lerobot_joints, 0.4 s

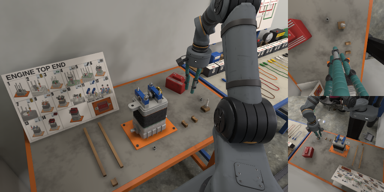R joints 44 -15 41 90 -16 59 10, 528 -315 143, -1 0 -100, -82 -58 1, 27. Torso joints 790. Base. Camera 36 242 684, 65 -39 -65, -50 -87 2
{"j1.pos": 44.4, "j2.pos": -14.6, "j3.pos": 40.7, "j4.pos": 89.6, "j5.pos": -16.2, "j6.pos": 59.0, "j7.pos": 9.6, "grip.pos": 21, "t1.pos": 790.0, "forward.pos": 0.0, "left.pos": 0.0, "turn_left.pos": 0.0}

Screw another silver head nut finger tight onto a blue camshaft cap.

{"j1.pos": 47.6, "j2.pos": -11.1, "j3.pos": 57.5, "j4.pos": 70.6, "j5.pos": -16.3, "j6.pos": 60.9, "j7.pos": -13.0, "grip.pos": 21, "t1.pos": 790.0, "forward.pos": 0.0, "left.pos": -0.1, "turn_left.pos": 0.0}
